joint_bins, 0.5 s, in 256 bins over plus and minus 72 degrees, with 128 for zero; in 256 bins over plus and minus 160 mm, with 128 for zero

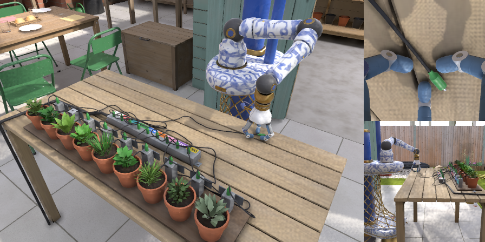R joints -96 78 -69 113 -93 -66 27, 353 300 1, 0 1 -100, -75 66 1, 32, tips 0 -24 133, 21 12 133, -21 12 133. Torso joints 565. Base. Camera 1261 596 736, -64 -50 -58, -60 80 -1

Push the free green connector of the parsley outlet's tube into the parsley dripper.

129 129 129 127 129 128 127 57 128 130 129 127 127 128 130 126 129 128 128 128 128
